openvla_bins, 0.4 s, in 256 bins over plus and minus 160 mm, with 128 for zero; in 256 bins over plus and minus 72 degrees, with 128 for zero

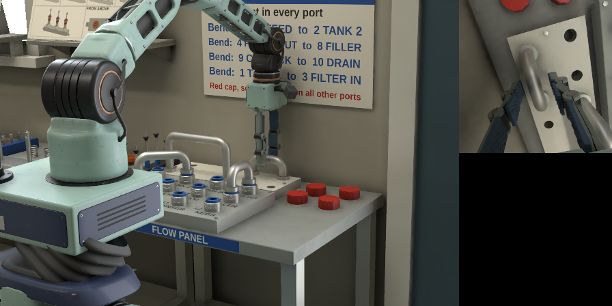R 92 7 1872, 2 97 23, -56 20 -81, 44. Base. Camera 527, -2 -97 -24

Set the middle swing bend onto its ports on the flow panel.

128 128 128 128 128 128 1 128 128 128
